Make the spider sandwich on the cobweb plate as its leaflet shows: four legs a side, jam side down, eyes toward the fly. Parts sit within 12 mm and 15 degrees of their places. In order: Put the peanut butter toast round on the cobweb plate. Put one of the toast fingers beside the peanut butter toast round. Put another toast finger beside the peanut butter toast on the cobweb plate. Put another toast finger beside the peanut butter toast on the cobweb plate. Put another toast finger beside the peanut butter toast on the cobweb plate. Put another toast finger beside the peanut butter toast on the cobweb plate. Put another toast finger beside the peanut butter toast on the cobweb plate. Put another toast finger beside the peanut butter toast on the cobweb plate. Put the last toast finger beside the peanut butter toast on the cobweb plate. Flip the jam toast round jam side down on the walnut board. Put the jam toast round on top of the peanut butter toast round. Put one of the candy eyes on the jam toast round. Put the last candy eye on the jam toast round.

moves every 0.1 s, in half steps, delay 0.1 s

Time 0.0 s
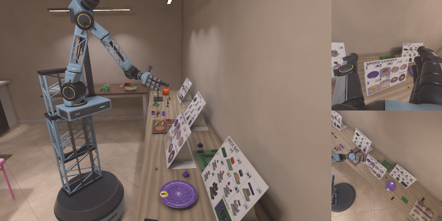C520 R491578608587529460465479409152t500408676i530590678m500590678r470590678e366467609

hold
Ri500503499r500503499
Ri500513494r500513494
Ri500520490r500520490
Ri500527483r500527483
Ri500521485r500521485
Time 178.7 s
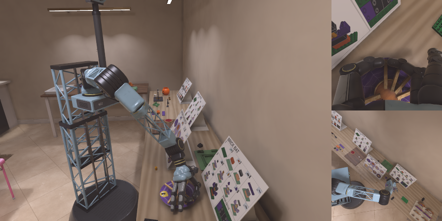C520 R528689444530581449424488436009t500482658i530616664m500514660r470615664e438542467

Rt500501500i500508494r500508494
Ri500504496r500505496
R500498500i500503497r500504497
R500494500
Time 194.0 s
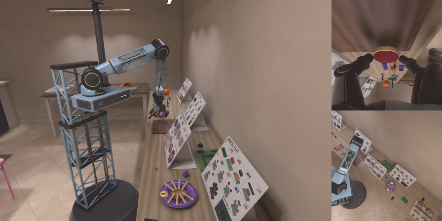C520 R483678705501586552400500502071t500450676i530613666m500545678r470611667e488516616

R479498504500460500500e518522467
R479500504501460501500
R479502504500460503500
R479500504501460501500e522538463
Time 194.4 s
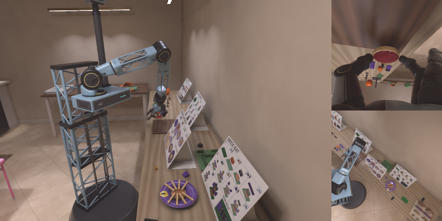C520 R479678706489586550403501478071t500450676i530613666m500544678r470611667e491520611

R476500507500460500500e524546462
R477502506500460500500e524552462
R479502507499460501500e522556463
R477502506500460503500e522566460
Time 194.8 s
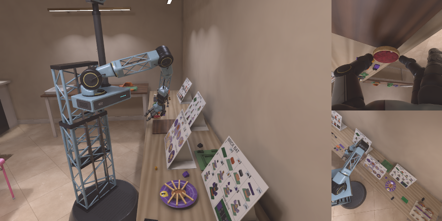C520 R474678707474586544415500448071t500450676i530613666m500544678r470611667e496530603

R479504507501462501500e519566463
R482510504501468501500e515566473
R486518506500474500500e511564486
R487526504500482500500e508562491
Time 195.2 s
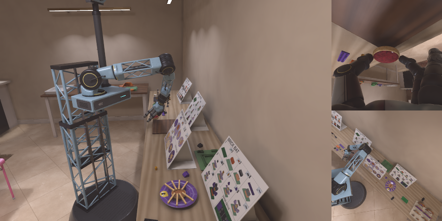C520 R470680708464586538427500431071t500450676i530613666m500544678r470611667e499540598

R492528503500490500500e507558487
R497528500500496500500
R499522499
R497516500
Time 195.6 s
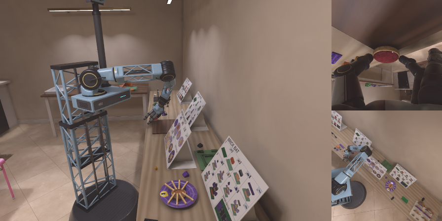C520 R469685709462586535433500426071t500450676i530613666m500544678r470611667e500551596

R500508500
hold
hold
hold
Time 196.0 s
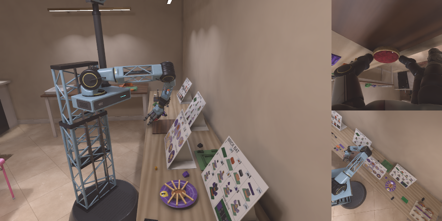C520 R469687709462586535432500426071t500450676i530613666m500544678r470611667e500553596

Rt500502500
Rt500501500m500499500
Rt500499500m500501500
hold
Rt500499500m500501500
Rt500498500m500501500
Rt500496500m500503500
Rt500494500i500504497m500507500r500505497
Rt500496500i500507494r500509494
Rt500499500i500509493r500510493
Ri500507494r500508494
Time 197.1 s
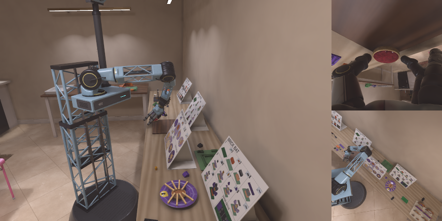C520 R469687709462586535432500426083t500445676i530616664m500551678r470615664e500553596

R497502500i500505496r500505496
R497506503r500503497
R497510503
R497510503
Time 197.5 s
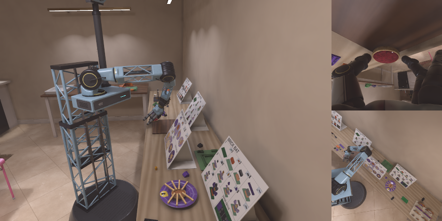C520 R468687709462586535433500426084t500445676i530624657m500553678r470623658e500553597

R497510503
R497506503
R497504503
Ri500500499
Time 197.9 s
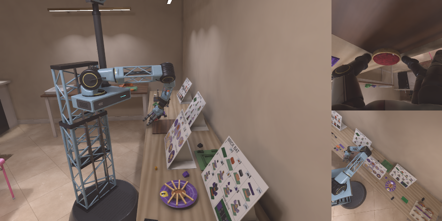C520 R468689710462586535432500426084t500445676i530624657m500553678r470624657e500555598

hold
Ri500502498
hold
Rt500504500i500504496m500497500
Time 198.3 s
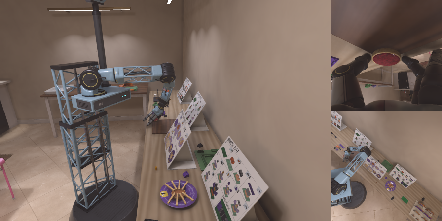C520 R468690710462586535432500426084t500445676i530621661m500553678r470624657e500555598

Rt500507500m500493500
Rt500510500m500490500
Rt500511500m500489500
Rt500501500i500504496m500498500
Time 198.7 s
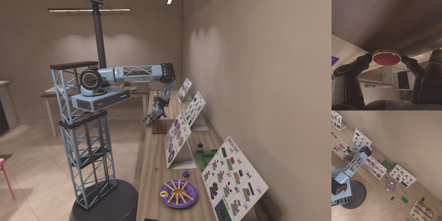C520 R468689710462586535432500426074t500450676i530620661m500547678r470624657e500555598

Rt500501499i500502498m500495499r500496504
Ri500499500m500495499r500494505
Rt500503500i500499501m500494499r500493506
Rm500495500r500494505
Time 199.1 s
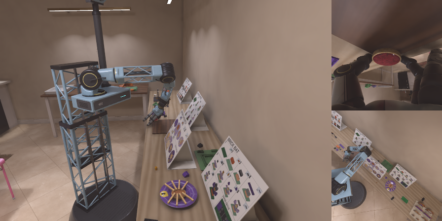C520 R468689710462586535432500426073t500450676i530616665m500546678r470619662e500555598

Ri500501499m500496500r500493505
hold
hold
R499494499i500498501r500498501
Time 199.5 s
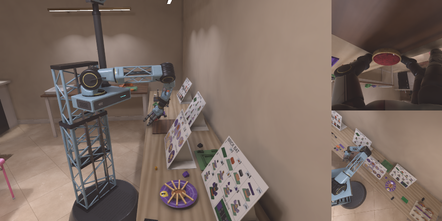C520 R468689710462586535432500426073t500450676i530616664m500547678r470612667e500555598

R499488499i500497502
R500476500i500496503r500499501
R501468499i500496503m500495499
R501462499499504501500
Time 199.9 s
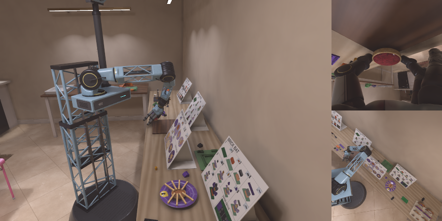C520 R468686710462586535432500426073t500450676i530613666m500547678r470611667e500553598

R501460499497508503500
R500460500496514504500
R501462501496520507500
R501472501493528510500
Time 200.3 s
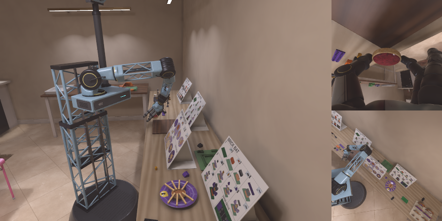C520 R468678710463586536426496433073t500450676i530611668m500547678r470611668e500544596

R503480503492532511500
R503486503492534511500
R503488503492536511500
R504488501490536513500
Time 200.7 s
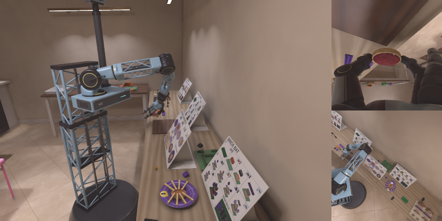C520 R469675710465585539414488450073t500450676i530611668m500547678r470611668e499539597

R503490503490536513500
R503490503493536513500
R501490501493538513500
R503490500492538514500
